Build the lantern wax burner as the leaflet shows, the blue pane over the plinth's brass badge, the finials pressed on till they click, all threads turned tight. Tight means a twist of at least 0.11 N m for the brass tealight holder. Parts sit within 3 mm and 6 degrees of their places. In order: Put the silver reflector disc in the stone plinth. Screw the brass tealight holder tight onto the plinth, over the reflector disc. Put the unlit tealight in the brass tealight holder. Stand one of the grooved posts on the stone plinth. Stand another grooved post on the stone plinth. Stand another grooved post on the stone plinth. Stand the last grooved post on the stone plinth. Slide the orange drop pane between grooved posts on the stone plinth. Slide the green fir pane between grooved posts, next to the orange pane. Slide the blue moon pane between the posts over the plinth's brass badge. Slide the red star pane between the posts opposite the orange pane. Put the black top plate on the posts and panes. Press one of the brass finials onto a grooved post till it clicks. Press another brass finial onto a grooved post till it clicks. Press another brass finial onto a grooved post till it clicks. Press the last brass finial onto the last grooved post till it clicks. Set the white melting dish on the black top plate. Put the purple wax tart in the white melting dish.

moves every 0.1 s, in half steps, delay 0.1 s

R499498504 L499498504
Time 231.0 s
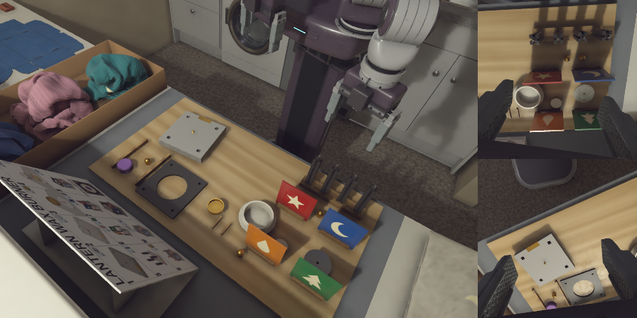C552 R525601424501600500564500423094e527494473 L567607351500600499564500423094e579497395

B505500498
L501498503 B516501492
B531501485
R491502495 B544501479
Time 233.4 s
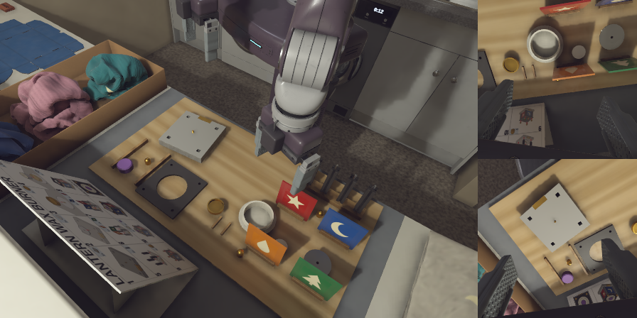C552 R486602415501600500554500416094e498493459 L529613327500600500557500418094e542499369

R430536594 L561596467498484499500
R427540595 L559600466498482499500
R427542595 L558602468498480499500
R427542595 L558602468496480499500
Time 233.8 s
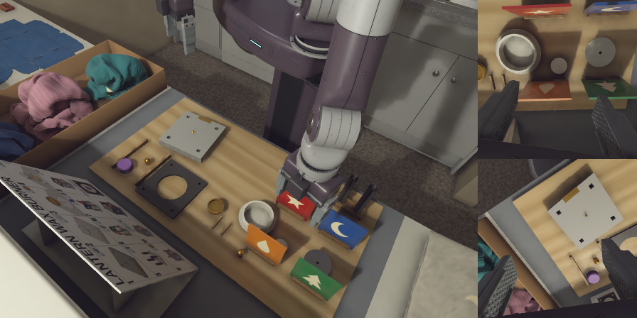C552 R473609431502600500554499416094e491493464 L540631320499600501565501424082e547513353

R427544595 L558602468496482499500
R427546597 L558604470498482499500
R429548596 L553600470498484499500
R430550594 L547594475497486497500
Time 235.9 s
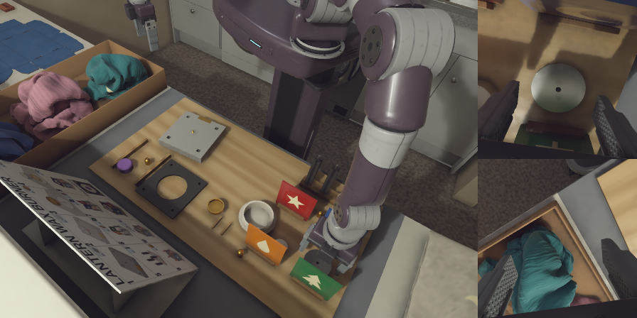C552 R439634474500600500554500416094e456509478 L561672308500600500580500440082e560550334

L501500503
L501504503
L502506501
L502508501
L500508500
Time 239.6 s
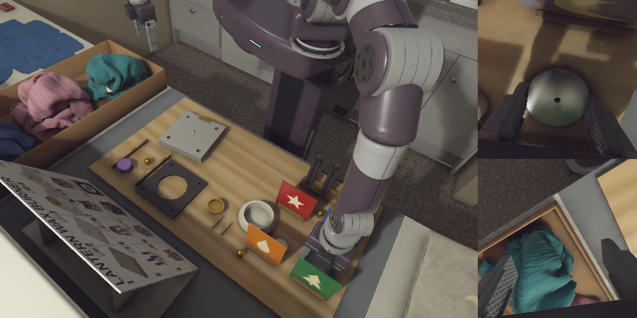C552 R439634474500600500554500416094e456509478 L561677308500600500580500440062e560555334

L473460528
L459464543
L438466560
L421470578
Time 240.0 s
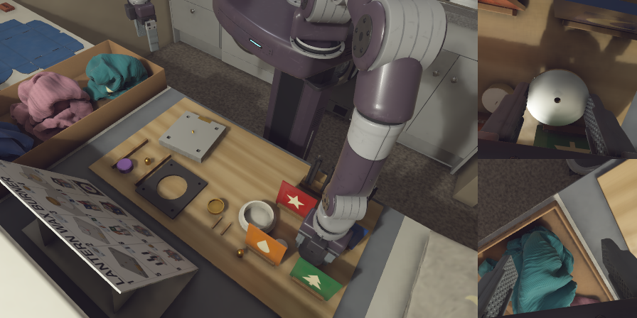C552 R439634474500600500554500416094e456509478 L555670313501600499580499440062e555547336

L413478588
L410484591
Re498500499 L414490586e420486544
Re496500499 L416494580e423494555
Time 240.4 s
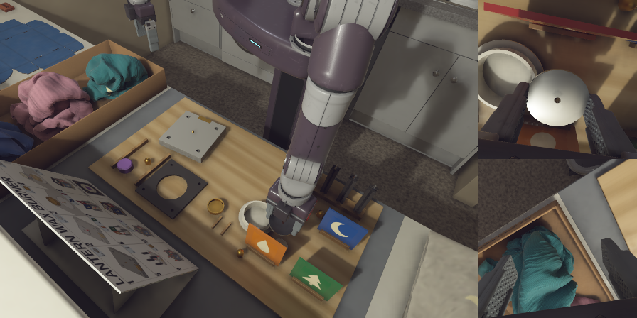C552 R439634474500600500554500416094e456509478 L537665330500600499580499440062e540539342

Re496500499 L413496577e421496565
Re496500499 L408494577e422498576
Re496500499 L413494583e428498587
Re496500499 L418494592e439498597
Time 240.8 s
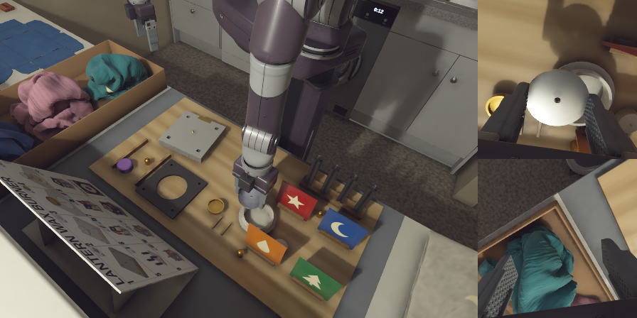C552 R439634474500600500554500416094e456509478 L518664348500600500580500440062e522538355

Re496500499 L432494599e451498599
Re496500499 L442492602e461498603
Re496500499 L443494599e479500605
L439496597502500501500
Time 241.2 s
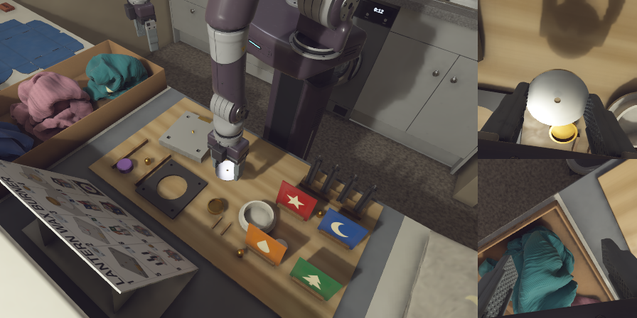C552 R438634474500600500554500416094e455509478 L503664369500600499580499440062e508537373

L438496597
L432498601
L428502606
L428504604
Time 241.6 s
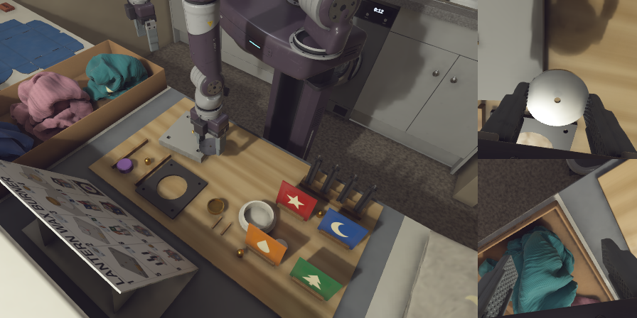C552 R439634474500600500554500416094e455509478 L490664391500600499580499440062e496537393

L442510583502500501500
L457514559
L473512533
L488508515
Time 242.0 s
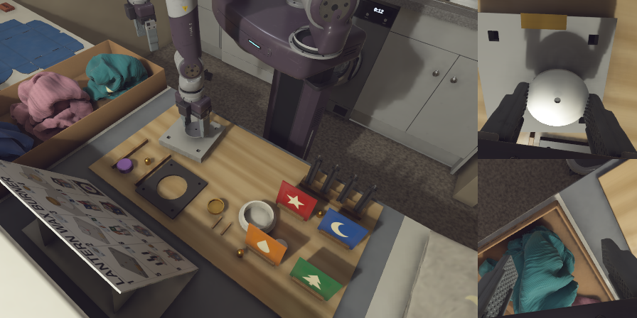C552 R438634475500600500554500416094e455509478 L479666409501600500580499440062e487540409

hold
L500500500
hold
hold
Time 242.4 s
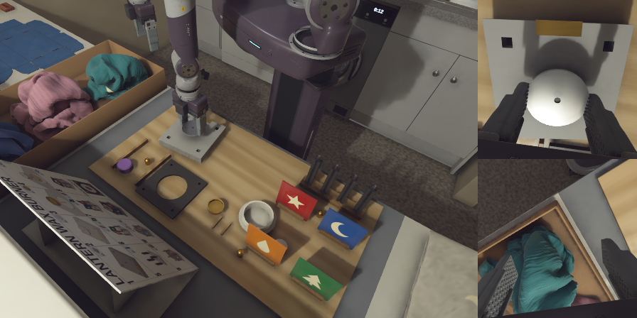C552 R439634474500600500554500416094e455509478 L477667411500600500580500440062e487541411

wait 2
L503500497
hold
L503498497
hold
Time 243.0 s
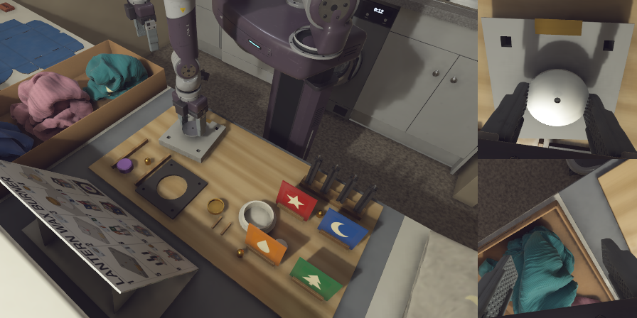C552 R438634474500600500554500416094e455509478 L477668411500600500580500440062e486542410

hold
L504500501
L501504503
L499506502
L499508502
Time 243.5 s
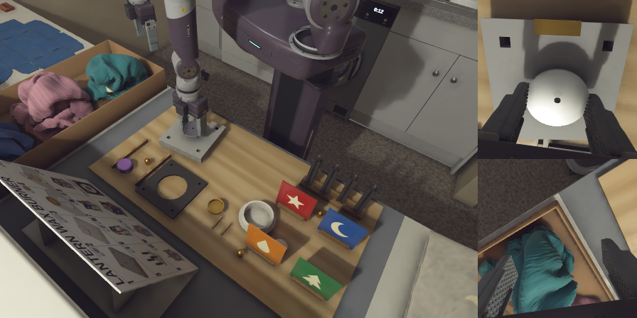C552 R438634474500600500554500416094e455509478 L477668411500600500580500440062e486542411

L502510501
L502508501
L500508500
L503508499
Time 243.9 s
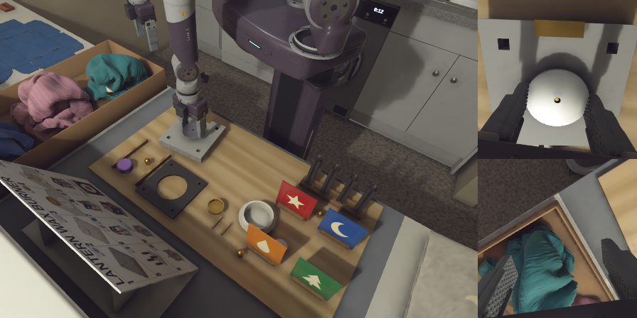C552 R438634474500600500554500416094e455509478 L477670411500600500580500440062e486544411

L503510499
L503508499
L503504499
L504502499
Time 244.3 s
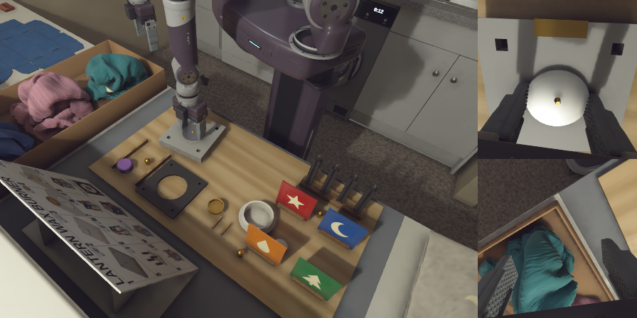C552 R438634474500600500554500416094e455509478 L476672411500600500580500440062e486546411

hold
hold
hold
L504500499500500500518
hold
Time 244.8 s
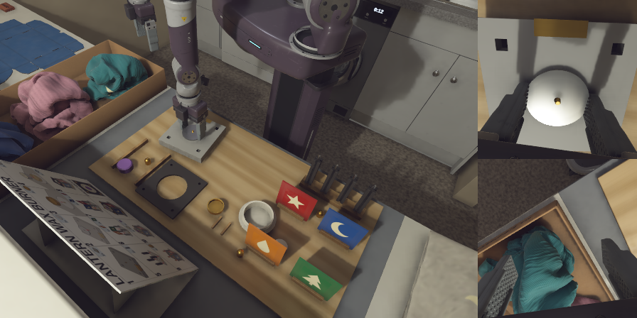C552 R438634474500600500554500416094e455509478 L476673411500600501580500440062e487547411

hold
hold
L502496501
L502488501
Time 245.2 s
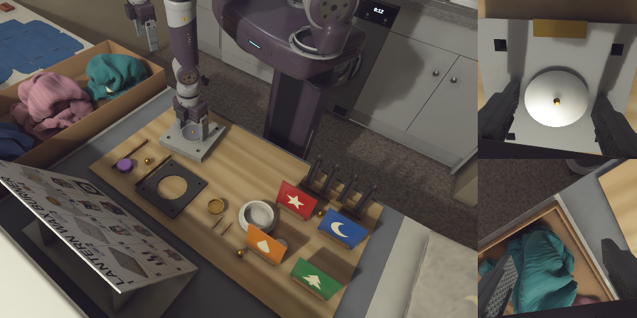C552 R438634474500600500554500416094e455509478 L477673411500600501580500440080e487547411

L503480497
L509478482500498500500
L514478462500494500482
L524480428500486500500
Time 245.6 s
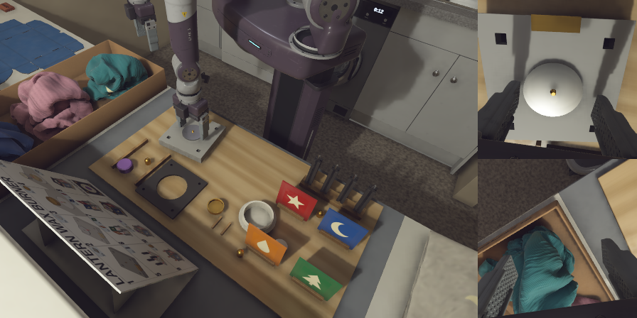C552 R438634475500600500554500416094e455509478 L477669409500600501581500441080e487543409

L535484398500478500500
L541490385500474500500
L545494382498470499500
L543498381498468499500
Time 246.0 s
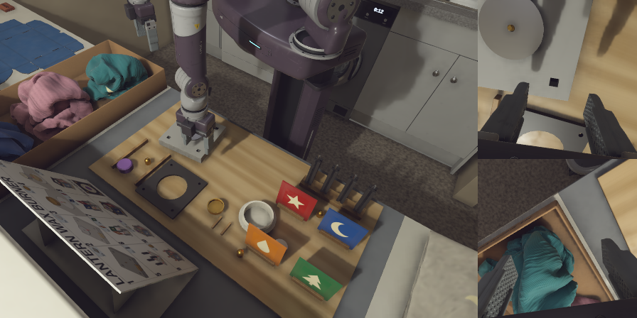C552 R438634474501600500554500416094e455509478 L482666390500600501588501453062e494540392

L544502384498468499500
L544506384498468499500
L543508388498470499500
Re498500499 L539514399498476499500e535518421
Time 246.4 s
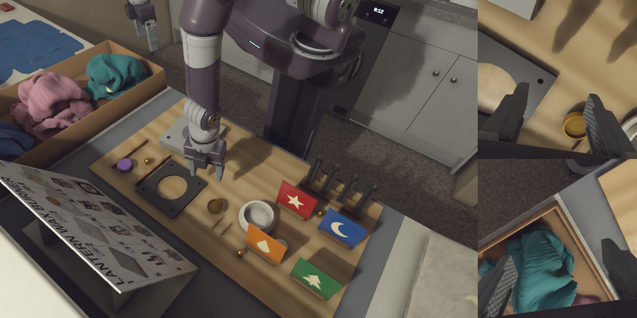C552 R438634474500600500554500416094e455509478 L491666361500600501597500477062e501540370

L535518415498484499500
L523514449498490499500
L510508478
hold
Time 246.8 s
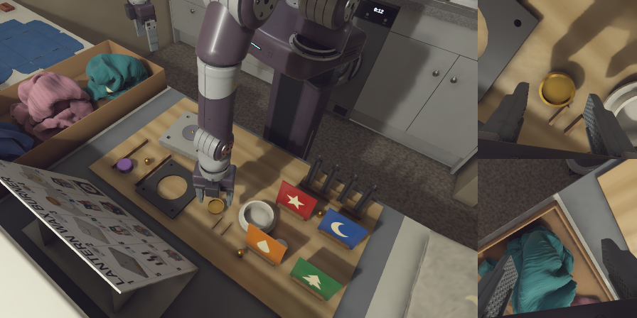C552 R439634474500600500554500416094e455508478 L497669346500600501599500488062e508544357

hold
hold
L502500501
L502502501
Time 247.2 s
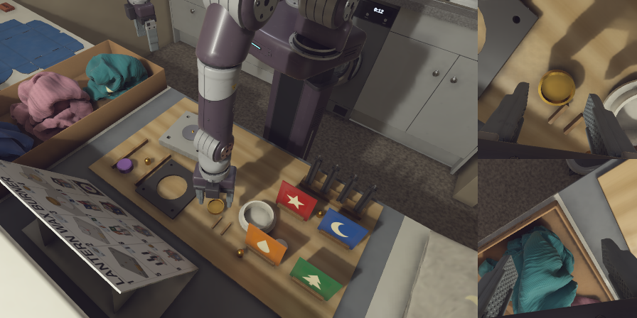C552 R439634474500600500554500416094e455508478 L497669345500600501599500488062e508544356

L502512501
L501522503
L499528502
L502528501
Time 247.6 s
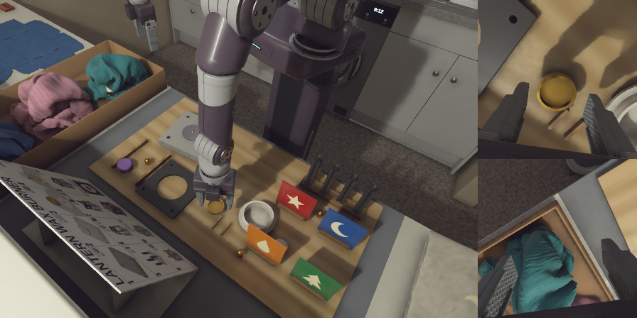C552 R439634474500600500554500416094e455508478 L497673345500600501599500488062e507547356

L502522501
L502512501497500501500
L502506501
L502500501500500500479
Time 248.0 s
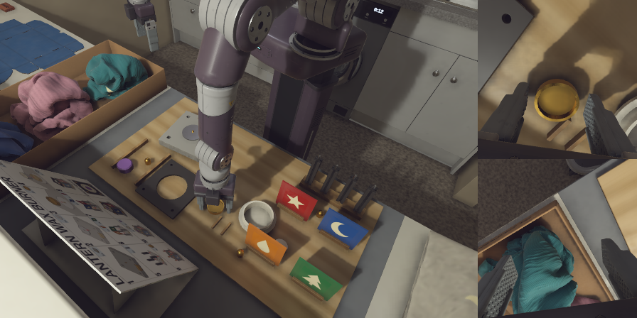C552 R439634474500600500554500416094e455508478 L497677345500600500599500488062e506552355

hold
hold
hold
hold
L500492500
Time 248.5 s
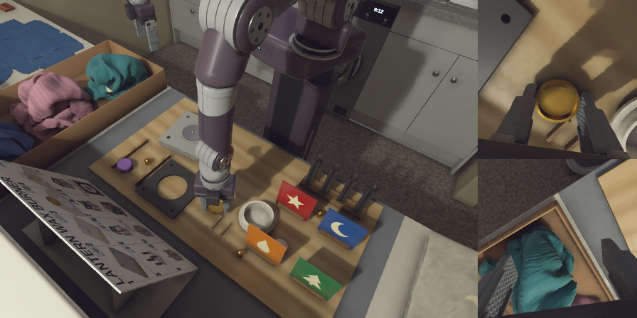C552 R439634474500600500554500416094e455508478 L497677345500600500599500488045e506552355

L501484504
L497478514500494500500
L493476531500488500500
L482472562500474500500
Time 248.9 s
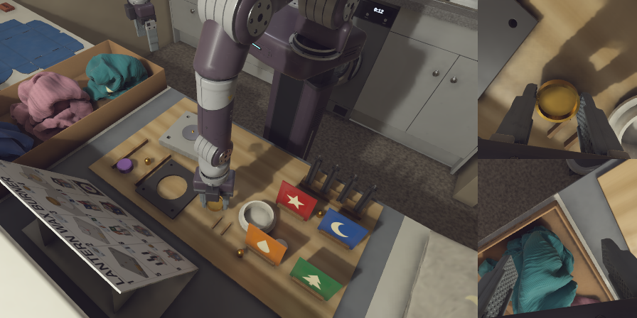C552 R439634474500600500554500416094e455508478 L497675346500600500599500490045e506549356

L474470590500458500500
L472472601500448500500
L471476598500444500500
L469480593500442500500
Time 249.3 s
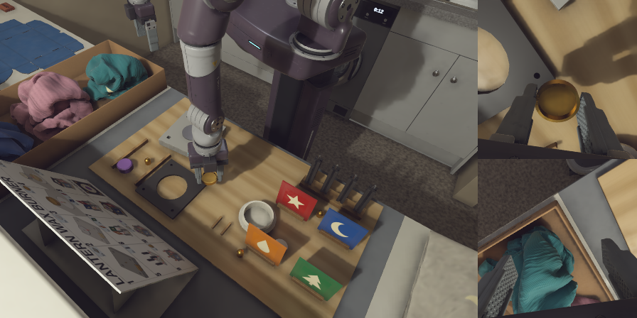C552 R438634474500600500554500416094e455508478 L491669366500600499597500523045e499543368

L469484591500440500500
L469486591502440501500
L471486594502442501500
L468488599502442501500
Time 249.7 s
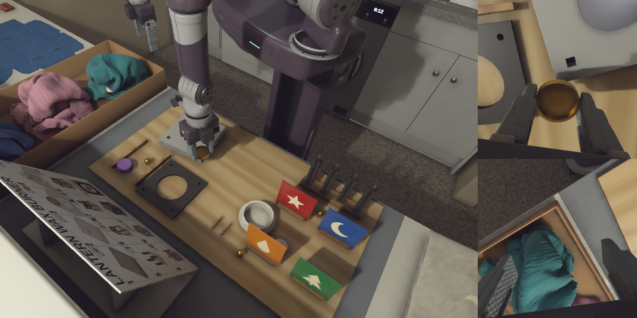C552 R438634474500600500554500416094e455509478 L485666386500600499578500562045e493540387

L468490601502444501500
L471496594502454501500
L473502580501466503500
L484506550501482503500
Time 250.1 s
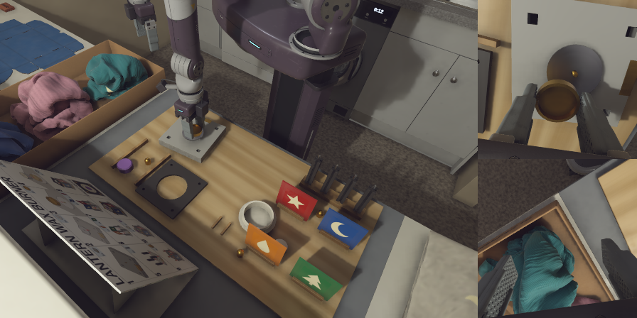C552 R438634475500600500554500416094e455508478 L478665407501600499550500586045e487538405

L493506521502492501500
hold
hold
hold
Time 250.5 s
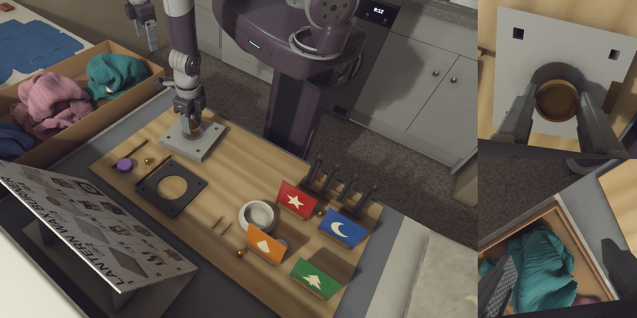C552 R438634474500600500554500416094e455509478 L476666411500600500545500589045e486540411

hold
hold
L504502499
L504504499
L504506499
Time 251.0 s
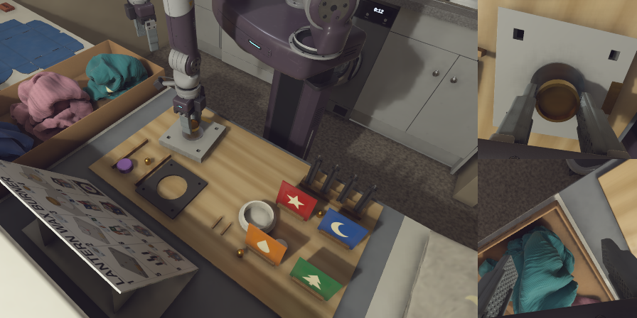C552 R438634475500600500554500416094e455509478 L477666411500600500545500589045e486540411

L502504501
L502504501
L502504501
L503506499
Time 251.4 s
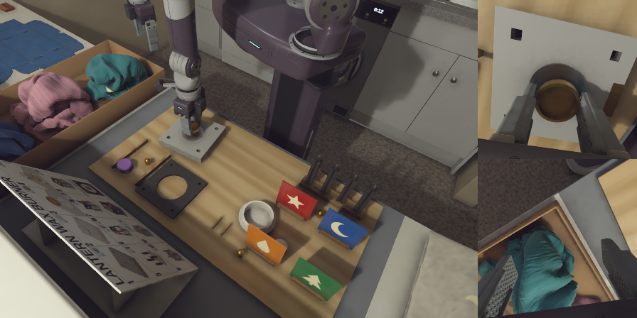C552 R438634474500600500554500416094e455509478 L477668411500600500545500589045e486542411

L503506499
L503504499
L502502501
hold
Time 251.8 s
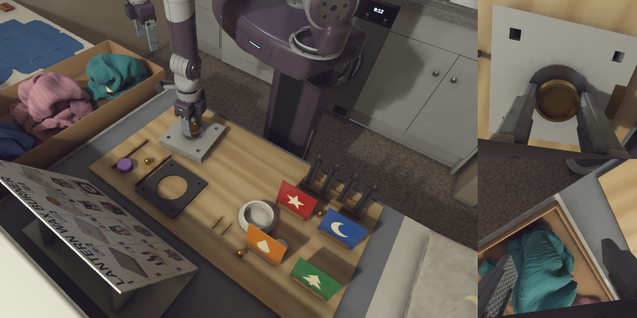C552 R439634474500600500554500416094e455509478 L477669411500600500545500589045e486543411

hold
L502500501500544500500
L502496501500588500500
L502496501500606500500
L502496501502608501500
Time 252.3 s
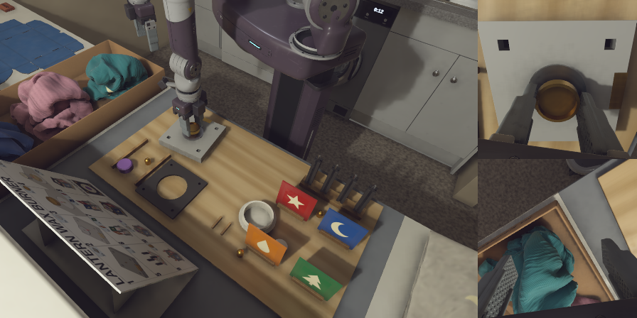C552 R438634474500600500554500416094e455509478 L477669411500600500571500571045e485543411

L502496501502608501500
L502496501502606501500
L502496501500606500500
L502496501500606500500
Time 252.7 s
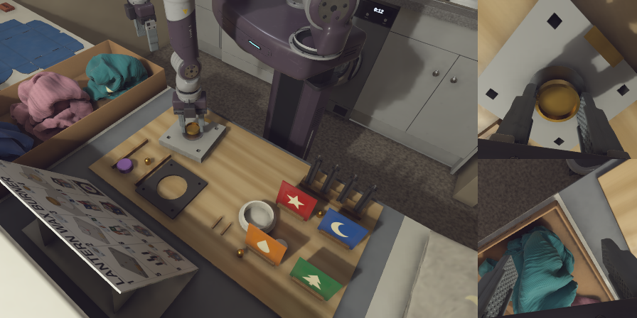C552 R438634474500600500554500416094e455508478 L477669411500600500600500497045e486543411

L501496503503606499500
Re496500499 L501496503503606499500e511500498
L502496501501606498500
L502496501500604500500
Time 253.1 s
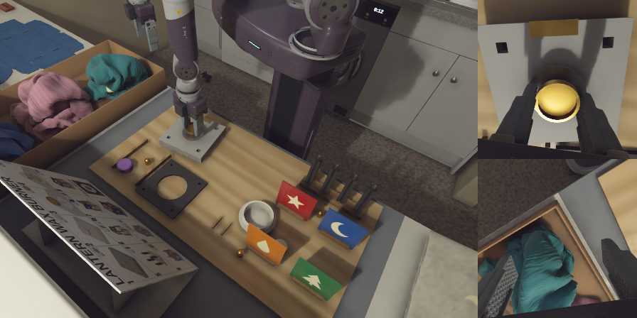C552 R438634474500600500554500416094e455508478 L477669411500600500568500426045e486543411

L502496501501606503500
L504496501502604501500
L504496501502606501500
L504496501502606501500
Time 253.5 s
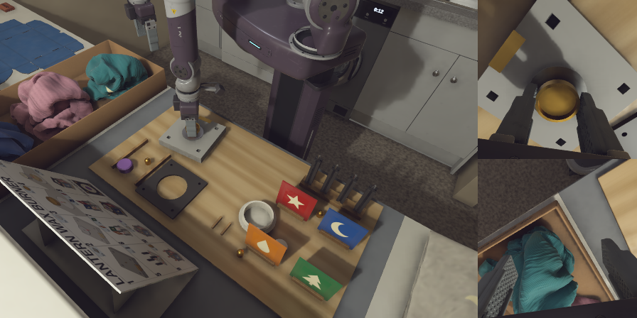C552 R439634474500600500554500416094e454508478 L476669411500600500495500400045e486543411

L504496501502606501500
L504496501502606501500
L504496501502606501500
L504496501503606499500
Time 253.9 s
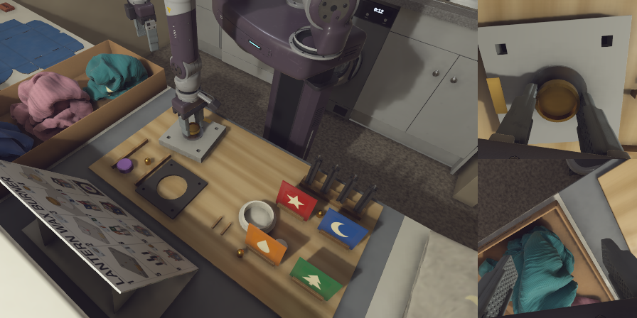C552 R439634474500600500554500416094e454508478 L476669411500600499425499434045e487543411

L504496501503604499500
L504496501502604501500
L504496501500604500500
L504496501500604500500
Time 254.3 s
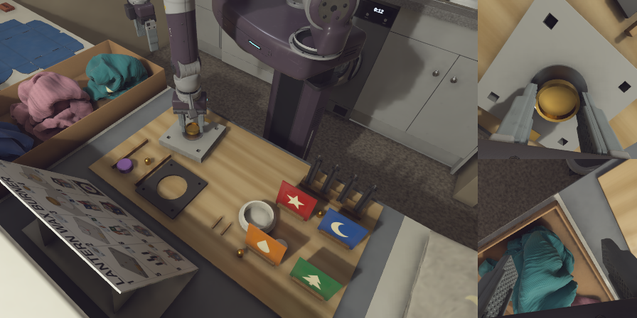C552 R438634474500600500554500416094e454508478 L477669411500600500400500509045e486543411

L504496501502606501500
L504496501502606501500
L504496501502606501500
L504496501503598499512
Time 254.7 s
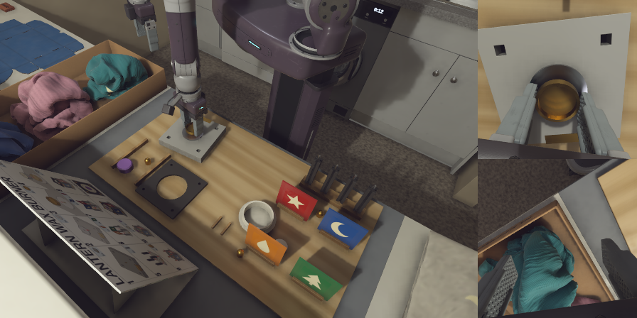C552 R438634474500600500554500416094e454508478 L477669411500600500436500577045e486543411

L504496501503560499500
L502496501502522501500
L503500499
L503500499500490500500
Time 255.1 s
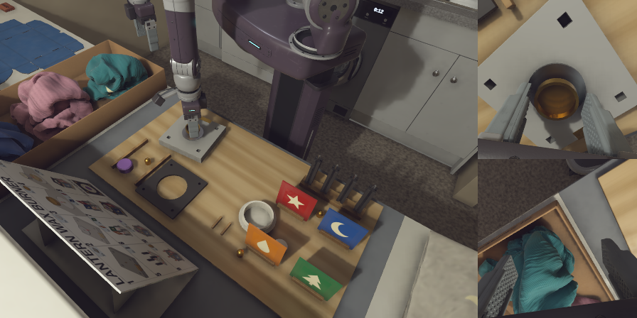C552 R438634475500600500554500416094e454508478 L477669412500600500480500598057e486543411

L503498499500452500500
L503498499500412500500
L503500499498392499500
L504500501498390499500
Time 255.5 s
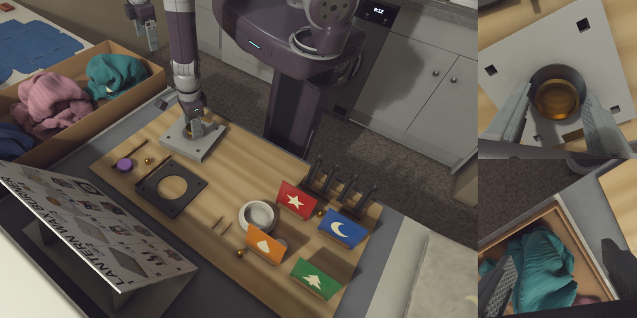C552 R438634474500600500554500416094e454508478 L476669411500600500448500585057e486543411

L504498501497392501500
L503498499499392502500
L503498499500390500500
L503498499500390500500
